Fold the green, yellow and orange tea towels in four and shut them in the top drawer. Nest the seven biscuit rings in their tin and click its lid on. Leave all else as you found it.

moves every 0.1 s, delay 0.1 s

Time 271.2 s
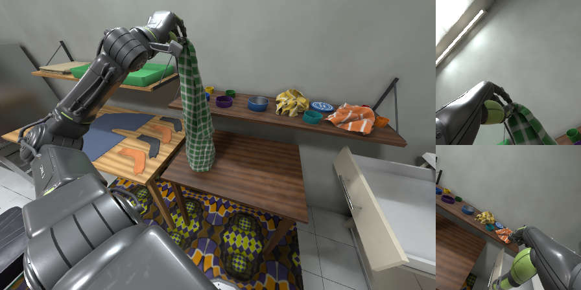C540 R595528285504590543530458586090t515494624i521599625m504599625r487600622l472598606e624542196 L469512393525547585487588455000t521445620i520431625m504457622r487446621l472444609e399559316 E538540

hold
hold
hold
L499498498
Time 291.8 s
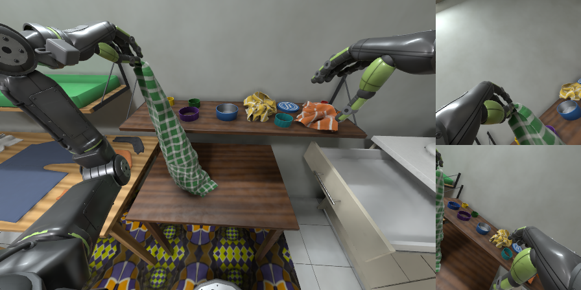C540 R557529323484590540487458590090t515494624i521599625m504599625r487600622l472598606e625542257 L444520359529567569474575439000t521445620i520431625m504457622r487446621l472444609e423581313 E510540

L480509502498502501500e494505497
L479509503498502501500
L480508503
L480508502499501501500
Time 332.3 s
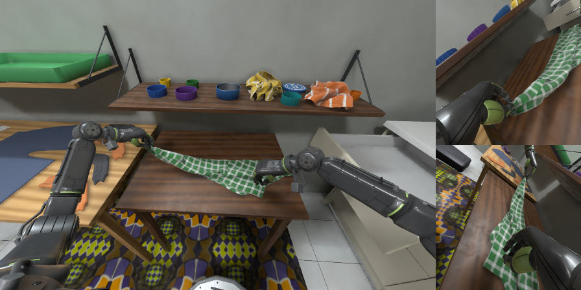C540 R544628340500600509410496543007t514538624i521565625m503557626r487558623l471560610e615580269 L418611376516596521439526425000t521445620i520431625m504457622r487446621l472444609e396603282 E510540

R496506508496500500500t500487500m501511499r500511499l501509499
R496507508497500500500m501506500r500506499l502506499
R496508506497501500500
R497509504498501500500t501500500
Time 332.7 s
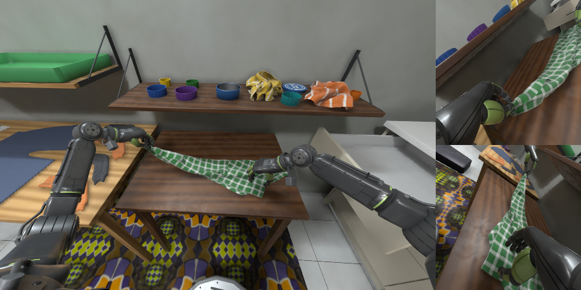C540 R542631343500600503410499544046t514516624i521577625m503576625r487577622l472577610e611581273 L418611376516596521439526425000t521445620i520431625m504457622r487446621l472444609e396602281 E510540

R499510503
R500511501500500500500
R501512499e497502502
R501512499
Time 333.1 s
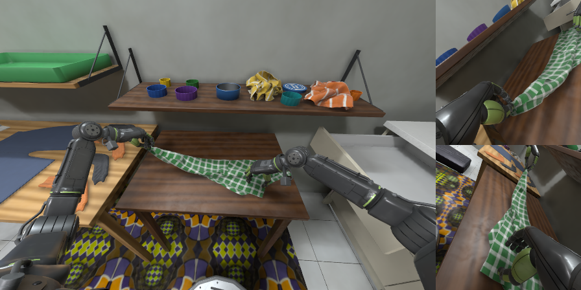C540 R541635345500600501411500545047t515516624i521578625m504577626r487578621l472580609e608583275 L418611376516596521439526425000t521445620i520431625m504457622r487446621l472444609e396603281 E510540

R501511499
R500510499
R500507499
R500505499
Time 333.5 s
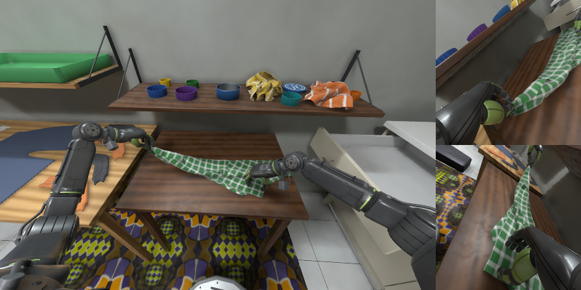C540 R541641345500600500411500545046t515516624i521578625m504577626r487578621l472580609e607585275 L418611376516596521439526425000t521445620i520431625m504457622r487446621l472444609e396603281 E510540

hold
R501500499
hold
hold
R501500499
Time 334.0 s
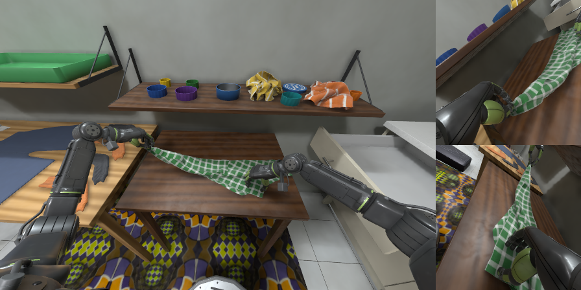C540 R541642345500600501411500545046t515516624i521578625m504577626r487578621l472580609e607585275 L418611376516596521439526425000t521445620i520431625m504457622r487446621l472444609e396603281 E510540

R501501499
R500502499
R500502499
R500503499
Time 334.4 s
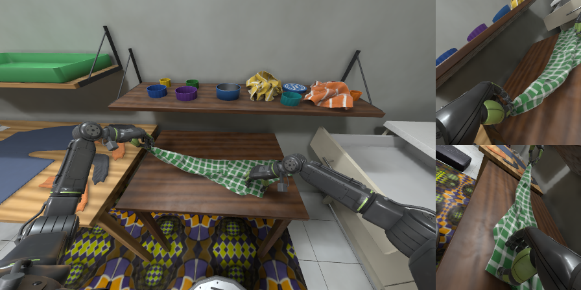C540 R541643345500600501411500545046t515516624i521578625m504577626r487578621l472580609e607586275 L418611376516596521439526425000t521445620i520431625m504457622r487446621l472444609e396603281 E510540

R501503499
R501503498
R501503498499500500500
hold
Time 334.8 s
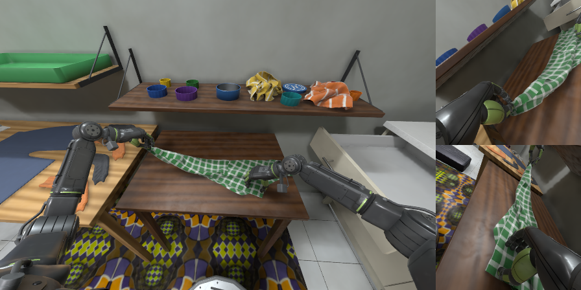C540 R541644345499600501411499545046t515516624i521577625m504576625r487578621l472580609e607586275 L418611376516596521439527425000t521445620i520431625m504457622r487446621l472444609e396603282 E510540

hold
Rm501502500
Rt500501500
hold
Rt501501500
Rm500502501
Rt500505500i500496500m500496500r500495500l500495500
Ri500495500
Rt500505500m500496500r500495500l500495500
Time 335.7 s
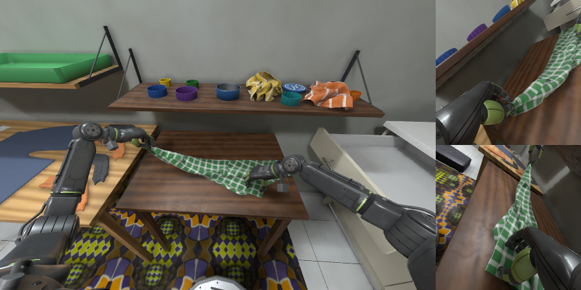C540 R541644345499600501411499545043t515518624i521576625m504576625r487575621l472577609e607586275 L419611376516596521439526425000t521445620i520431625m504457622r487446621l472444609e396603282 E510540

R502503498t500504500i500495500m500496500r500495500l500495500
Rt500504500i500495500m500496500r500495500l500495500
Rt500504500i500495500m500496500r500495500l500495500
Rt500504500i500495500m500496500r500495500l500495500
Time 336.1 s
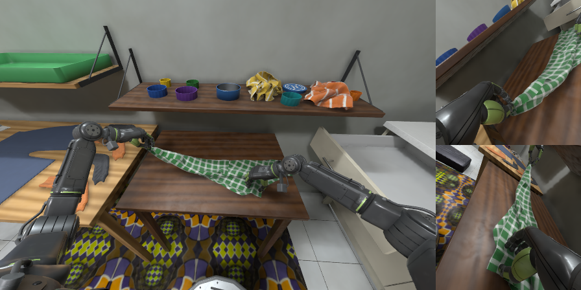C540 R541644346499600501411499545035t515522624i521572625m504571625r487569621l472571609e607586275 L419611376516596521439527425000t521445620i520431625m504457622r487446621l472444609e396603282 E510540

Rt500505500i500495500m500496500r500495500l500495500
Rt500505500i500494500m500496500r500495500l500495500
Rt500505500i500494500m500496501r500495500l500494500
Rt500505500i500493500m500496501r500495500l500494500
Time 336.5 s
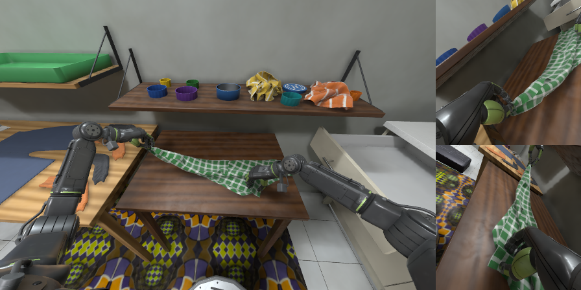C540 R541644346499600501411499545026t515527625i521569626m504566625r487563621l472564609e607586275 L419611376516596521439526425000t521445620i520431625m504457622r487446621l472444609e396603282 E510540

Rt500505500i500492499m500495500r500495500l500494500
Rt500505500i500492499m500494500r500495500l501494500
Rt500505500i500492500m500494500r500495500l501494500
Rt500506500i500494500m500495500r500495500l500494500
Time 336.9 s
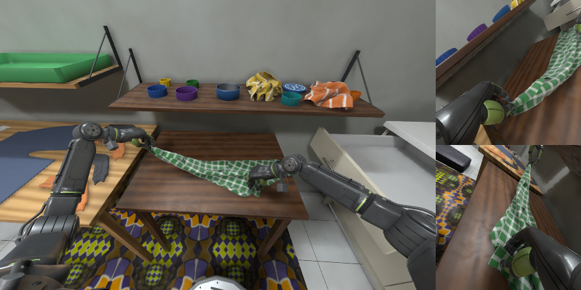C540 R541644346499600501411499545014t515532625i521562626m504560626r487556621l472556609e607586275 L419611376516596521439526425000t521445620i520431625m504457622r487446621l472444609e396603282 E510540

Rt500506499i500493499m500494499r500495500l500494500
Rt500507500i500498499m500494500r500495500
R503503498t500506500i500499499m500495500r500495500
Rt500507500m500495500
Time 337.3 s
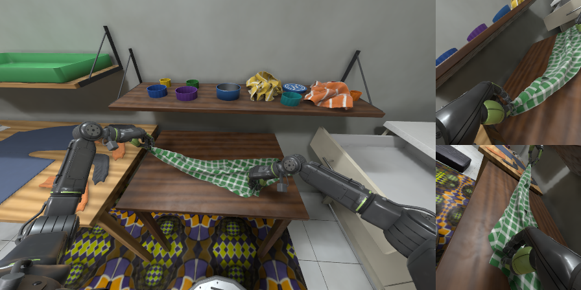C540 R541644346499600501411499545004t515537625i521558626m504553626r487550622l472550610e607586275 L419611376516596521439526425000t521445620i520431625m504457622r487446621l472444609e396603282 E510540

Rt500509499m500494499
Rt500509497i500497499m500497498r501501500l500502500
Rt502522492i499490497m500494497r500501500l500501500
Rt503532484i499485494m500491495
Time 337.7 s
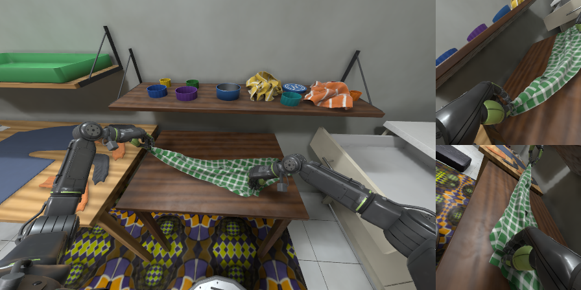C540 R541644346499600500411499545000t515540626i521557625m504552626r488548622l472550609e607586275 L419611376516596521439526425000t521445620i520431625m504457622r487446621l472444609e396603282 E510540

Rt504534482i499484493m501489495
hold
hold
hold
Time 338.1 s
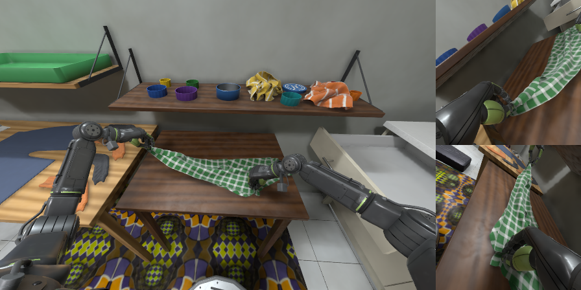C540 R541644346500600501411499545000t516542625i522555625m505552626r487549622l472550609e606586275 L419611376516596521439526425000t521445620i520431625m504457622r487446621l472444609e396603282 E510540

hold
hold
hold
hold
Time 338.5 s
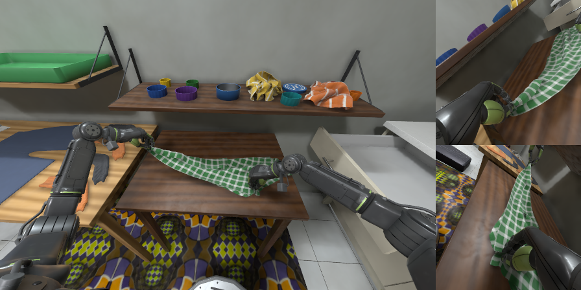C540 R541644346500600501411499545000t517542625i522555625m506552626r487549622l472550609e606586275 L418611376516596521439526425000t521445620i520431625m504457622r487446621l472444609e396603282 E510540

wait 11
R501498497500501500500
R501492498500502501500
R502484500501503502500
R503477501501504503500
R503475501502505503500
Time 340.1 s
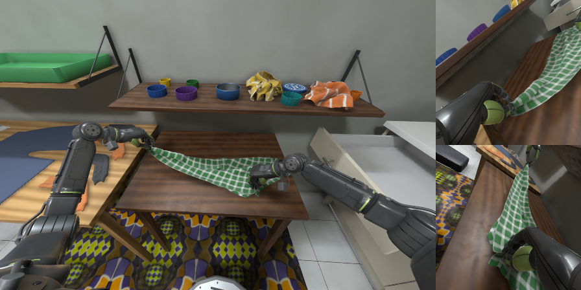C540 R541642345499600501412499547000t517542625i522555625m506552626r487549622l472550609e608585274 L419611376516596521439526425000t521445620i520431625m504457622r487446621l472444609e396603281 E510540

R504476501502507503500
R504476501503509503500
R504477502503509503500
R503477502503508504500
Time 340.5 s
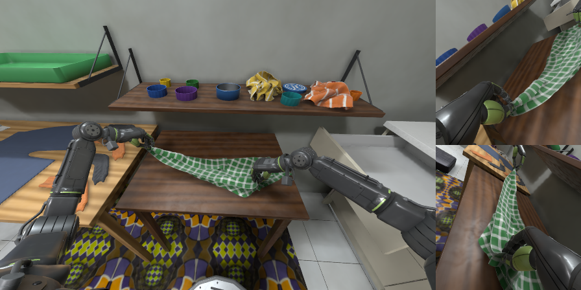C540 R543630346494600505417493556000t517542625i522555625m506552626r487549622l472550609e612582272 L418611376516596521439526425000t521445620i520431625m504457622r487446621l472444609e396603281 E510540

R504477502503509504500
R504478501503509503500
R504478501503508503500e506492496
R503479501502508503500e506491496
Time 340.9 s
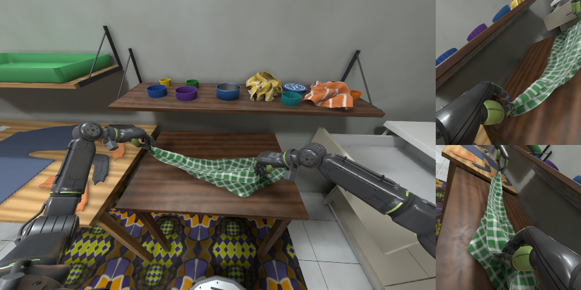C540 R544621348490599510426486566000t517542625i522555625m506552626r487549622l472550609e615579269 L418611376516596521439526425000t521445620i520431625m504457622r487446621l472444609e396603281 E510540

R503482501502507503500e505493497
R502486501502506502500
R502489500502504502500
R502493499501502501500
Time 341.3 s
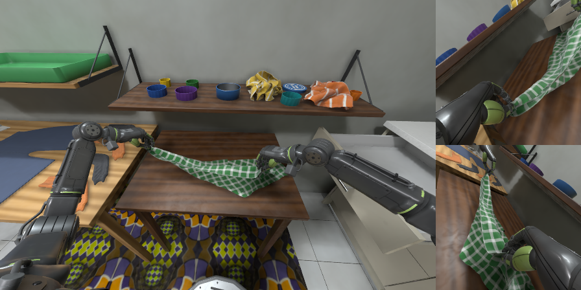C540 R545613349487598514434481573000t517543625i522555625m506552626r487549622l472550609e617576268 L418611376516596521439526425000t521445620i520431625m504457622r487446621l472444609e396603281 E510540

R502497499
hold
hold
hold
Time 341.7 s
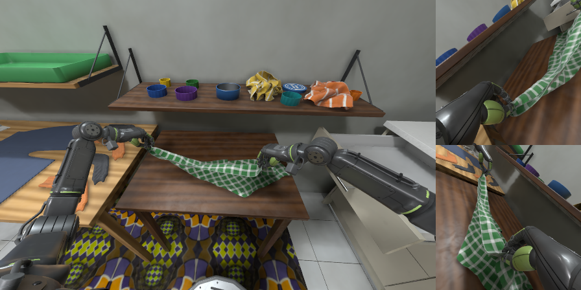C540 R545611349487598515435480574000t517543625i522555625m506552626r487549622l472550609e618576267 L418611376516596521439526425000t521445620i520431625m504457622r487446621l472444609e396602281 E510540

R500499499
hold
R502495498501501500500 L501494497
R505490497501502501500 L501489494
R507482496501504501500 L501482490500499500500
R509476494502505501500 L502477487
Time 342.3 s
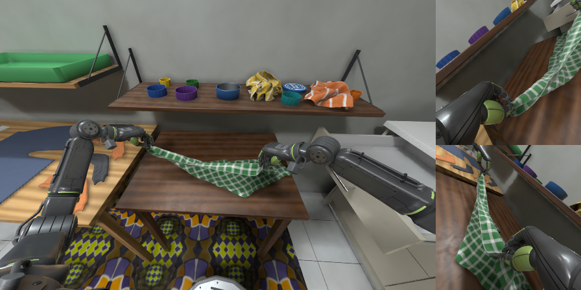C540 R546609348486598516437479575000t517543625i522555625m506552626r487549622l472550609e618575266 L419608374516596521440526425000t521445620i520431625m504457622r487446621l472444609e396602281 E510540

R511472494503506502500 L502472485501499499500
R512470494503506502500 L503471484501499499500
R513469493502506502500 L502469484501498499500
R513469493502506502500 L502469485501498499500
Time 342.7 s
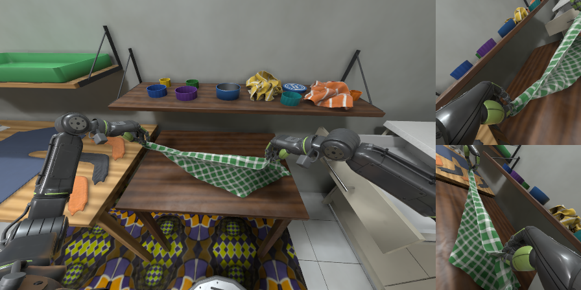C540 R551597346486597521444474579000t517543625i522556625m506552626r487549622l472550609e622571263 L419596368517596522441528424000t521445620i520430625m504457622r487446621l472444609e392600279 E510540

R511469494503506502500 L502469485501499499500
R511469494503506501500 L502469485501499499500e497493502
R510468494503506501500 L502468486502498498500
R509468494503505502500 L502468487502498498500
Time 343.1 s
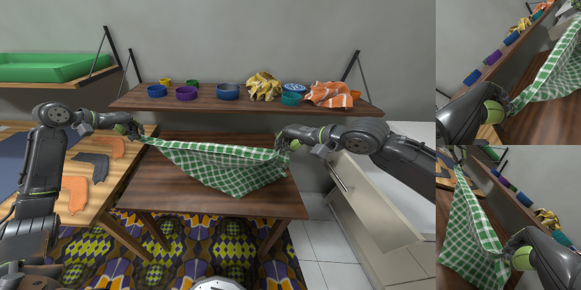C540 R555584344485595526452470583000t517543625i522556625m506552626r487549622l472550609e625567259 L420584362518595525444531423000t521445620i520430625m504457622r487446621l472444609e390597279 E510540

R508468494503504502500 L501468488502498498500
R508467494503503502500 L500467488503498498500
R506468495504503502500e502487497 L500467489503498498500
R505468495504503501500 L500467490503498498500
